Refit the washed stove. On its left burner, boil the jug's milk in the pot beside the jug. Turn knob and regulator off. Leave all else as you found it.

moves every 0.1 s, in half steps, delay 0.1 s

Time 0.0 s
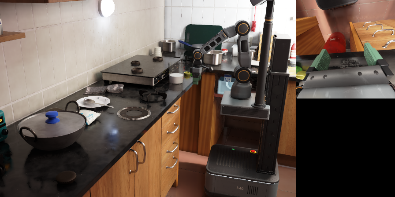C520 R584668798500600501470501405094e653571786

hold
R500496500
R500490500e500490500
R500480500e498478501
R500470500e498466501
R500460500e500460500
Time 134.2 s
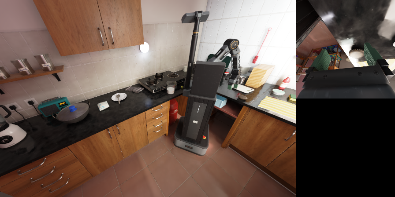C533 R743665520498596474594511531094e698544534

R579516412495542484500
R561522433495532486500
R539524457497520492500
R520514481
R506504494498502498500
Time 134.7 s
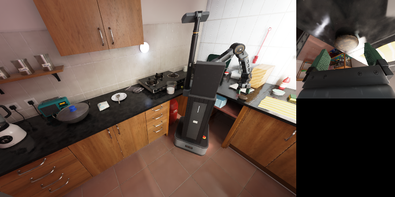C533 R758671502500596471600501501094e709553524

hold
hold
hold
R500512480
R499522462
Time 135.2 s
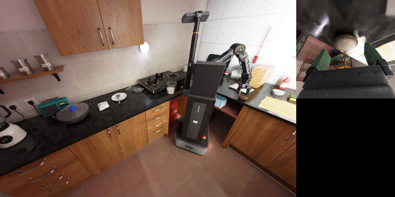C533 R759671501500596470600500501094e710554524

R499530462
R500534474
R499534488
R498528498
R500514502
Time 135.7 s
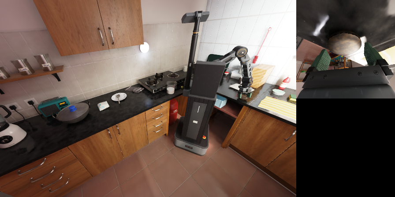C533 R758680494500596470600500501094e714559519

R500504500
hold
R500500500500500500478
hold
R500500500
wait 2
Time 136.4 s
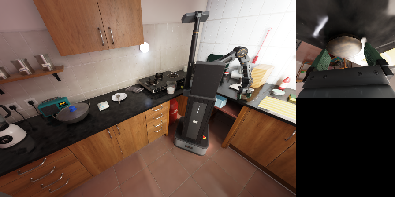C533 R758681494500596470600500501091e715561519

hold
hold
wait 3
R498468506
R493436517500498500500
R472428550500492500500
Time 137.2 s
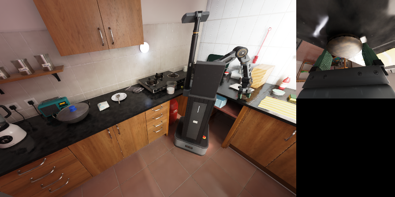C533 R758678495500595470600500501083e713559519

R453440583500486500500
R444454604500484500500
R439468608500484500500
R437478607502484502500
R437482611502484502500
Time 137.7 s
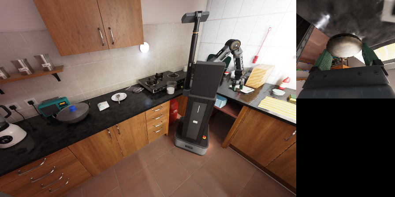C533 R746663516505595470599499513083e698544531

R435486611500484500500
R433488609500482500500
R429488609502480502500
R425486607502480502500
R424488602502480502500
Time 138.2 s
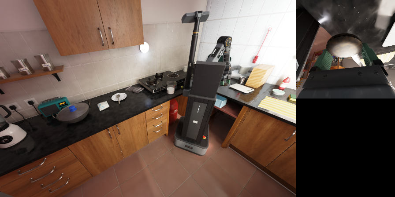C533 R730660544509595471596500528083e685538544

R420490600502478502500
R412490595502476500500
R407490591502474500500
R403490583500472502500
R400492578500470502500
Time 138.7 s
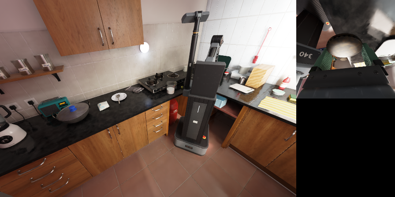C533 R706656574516595474586499550083e671535552

R394492574502466502500
R392492572502464502500
R392490572500460502500
R392490572500456502500
R390490574500452502500
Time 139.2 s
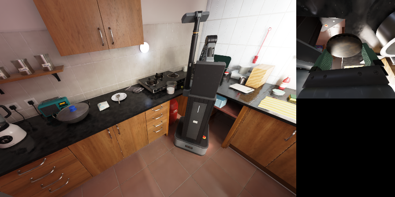C533 R677653594523595480565500576083e658535557

R390490574502450502500
R392490574502448502500
R394490574500446502500
R392490576500444502500
R392490574500442502500
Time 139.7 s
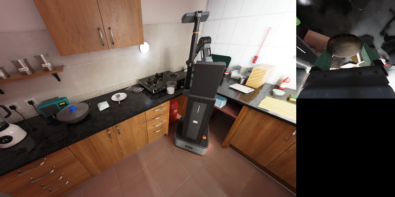C533 R648650614529595493523500597083e646538564

R390488576502440500500
R390488576502440500500
R392492576500438502500
R390494578500438502500
R392498576502440502500
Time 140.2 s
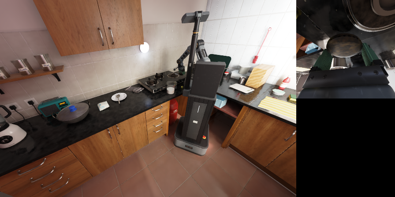C533 R618648634528595509467501595083e633545571

R398502570502444502500
R424510552502456500500
R449516536502470500500
R473512518502484502500
R491504507
